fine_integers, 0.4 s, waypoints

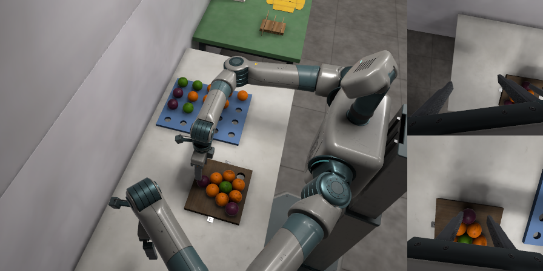R 499 148 893, 0 0 -100, 11 -99 0, 67. L 501 505 1073, 0 0 -100, 41 -91 0, 128. Camera 244 782 2079, 21 -54 -81, -92 -40 2
49946,14762,89342,-31343,-1796,33,6698,50138,50483,107264,30702,6633,-38,12800

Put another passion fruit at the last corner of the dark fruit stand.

60792,2848,92497,-31344,-1807,61,6698,50174,50453,107278,30703,6632,-35,12800
